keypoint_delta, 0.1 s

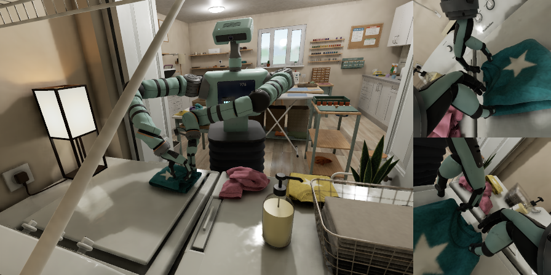R -122 401 664, 0 100 0, 98 0 -22, 35, tips 12 15 104, 18 63 106, 3 63 105. L -83 406 749, 0 100 0, -5 0 100, 35, tips 12 -15 105, 18 -63 106, 4 -64 105. Base. Camera 470, -2 35 94, 100 6 0

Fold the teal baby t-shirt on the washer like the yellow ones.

R500503500496500500505500498t500500500i500499500m500500500 L500503499500499506500499497t500500500m500500500 B500500500
